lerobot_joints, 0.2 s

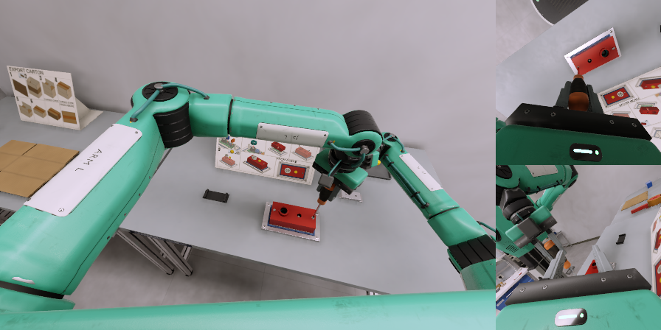R joints 31 45 -27 78 -38 100 -64, 533 -285 223, -35 94 2, 86 33 -39, 55. L joints 91 -14 -95 84 -89 84 -137, 432 -235 219, 1 -1 -100, 81 58 0, 29. Torso joints 745. Base. Head -2 49. Camera 134 -6 684, 66 -3 -75, -4 -100 0
{"right_j1.pos": 30.9, "right_j2.pos": 45.1, "right_j3.pos": -27.3, "right_j4.pos": 78.1, "right_j5.pos": -37.6, "right_j6.pos": 100.3, "right_j7.pos": -64.3, "right_grip.pos": 50, "left_j1.pos": 91.5, "left_j2.pos": -13.6, "left_j3.pos": -95.3, "left_j4.pos": 84.0, "left_j5.pos": -88.5, "left_j6.pos": 84.1, "left_j7.pos": -136.8, "left_grip.pos": 26, "t1.pos": 745.4, "forward.pos": 0.0, "left.pos": 0.0, "turn_left.pos": 0.0, "pan.pos": -2.3, "tilt.pos": 48.6}

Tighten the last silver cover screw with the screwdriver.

{"right_j1.pos": 30.9, "right_j2.pos": 45.1, "right_j3.pos": -27.3, "right_j4.pos": 78.2, "right_j5.pos": -37.6, "right_j6.pos": 100.3, "right_j7.pos": -64.3, "right_grip.pos": 50, "left_j1.pos": 91.7, "left_j2.pos": -13.8, "left_j3.pos": -95.0, "left_j4.pos": 83.5, "left_j5.pos": -87.8, "left_j6.pos": 84.7, "left_j7.pos": -136.5, "left_grip.pos": 0, "t1.pos": 745.3, "forward.pos": 0.0, "left.pos": 0.1, "turn_left.pos": 0.0, "pan.pos": -2.4, "tilt.pos": 48.6}
